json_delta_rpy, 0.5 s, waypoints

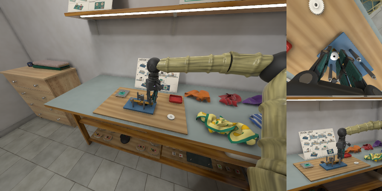R 670 -135 89, 1 2 -100, -12 99 2, 23. Base. Head -7 32. Camera 139 -11 466, 84 -10 -54, -12 -99 0

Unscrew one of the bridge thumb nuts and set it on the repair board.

{"arm": {"position": {"x": -0.8, "y": -0.8, "z": 8.2}, "rotation": {"roll": 0.0, "pitch": 0.2, "yaw": -0.7}, "grip": 0.15}}
